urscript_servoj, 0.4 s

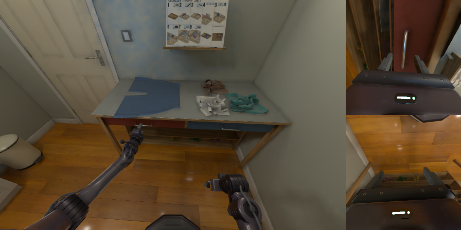R joints -36 -1 2 128 -4 -77 1, 325 -231 697, 26 0 -97, 0 100 0, 110. L joints 20 23 -39 61 17 -2 -52, 701 239 703, 97 -6 -25, 25 -2 97, 60. Torso joints 659. Base. Head 0 43. Camera 136 1 1376, 73 0 -68, 0 -100 0
servoj([-0.6306, -0.0246, 0.0422, 2.2383, -0.0697, -1.3445, 0.0235]) # right
rq_move(0) # right
servoj([0.3495, 0.4059, -0.6732, 1.0602, 0.2996, -0.0350, -0.9132]) # left
rq_move(116) # left
set_torso([0.659])
set_base([0.000, 0.000, 0.0000])
set_head([0.0012, 0.7500])

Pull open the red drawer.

servoj([-0.6326, -0.0259, 0.0430, 2.2396, -0.0704, -1.3434, 0.0227]) # right
servoj([0.4574, 0.3347, -0.6783, 0.8827, 0.2613, 0.0136, -0.9097]) # left
rq_move(153) # left
set_base([0.000, 0.000, 0.0001])
